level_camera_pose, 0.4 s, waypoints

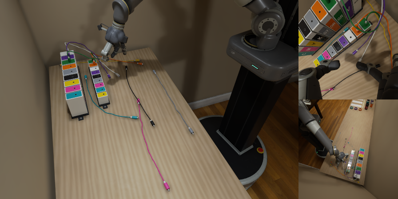R -216 676 1004, -34 93 -15, 34 27 90, 43, tips 0 -34 158, 30 124 157, 0 32 160, -30 124 158. Base. Camera 813, 0 70 71, 100 0 0
R446669501466593485534527590043t500500500i500500500m500500500r500500500 B500500500

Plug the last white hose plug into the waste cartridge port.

R453693508500600500544500590043i500500501m500501500r500502498
